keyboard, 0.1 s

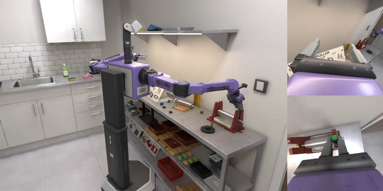R 648 505 1165, 49 83 25, 46 0 -89, 21. L 9 256 1910, 99 7 -12, -13 7 -99, 94. Base. Camera 691, -1 33 94, 100 2 0

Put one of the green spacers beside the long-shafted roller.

R> f3 x21
